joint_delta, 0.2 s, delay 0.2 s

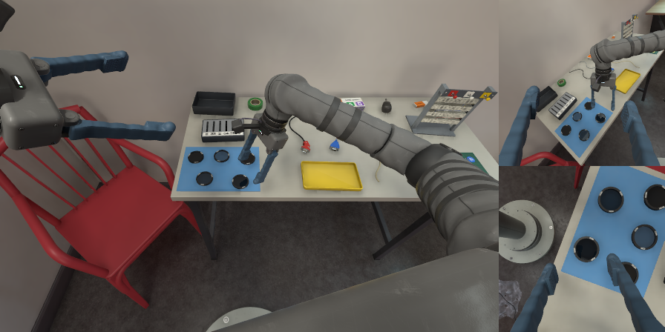R joints 49 39 -53 104 108 -108 162, 503 -138 77, -1 32 -95, 97 25 7, 76. L joints 63 52 -37 143 -127 79 -16, 428 57 416, 50 -73 -46, -86 -36 -37, 124. Camera 92 -20 637, 59 -16 -79, -26 -97 0

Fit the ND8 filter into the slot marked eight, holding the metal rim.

R558410425421514425499500 L499500501500501499499500
